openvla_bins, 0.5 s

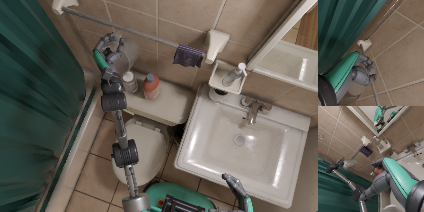R 191 278 825, -89 -42 20, 46 -82 34, 96, tips 15 -12 123, 21 106 124, 4 106 125, -13 107 122, -28 104 102. L -136 -215 840, 45 -80 40, 89 40 -20, 15, tips 15 -30 124, 24 -63 126, 6 -58 124, -10 -43 56, -22 -42 51. Camera 2189, 0 -23 -97

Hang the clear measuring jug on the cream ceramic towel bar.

128 128 128 128 128 128 255 128 128 128 128 128 128 128 128 128 128 128 128 128 128 128 138 108 161 124 128 128 0 128 128 128 128 128 128 128 128 128 128 128 128 128 128 128
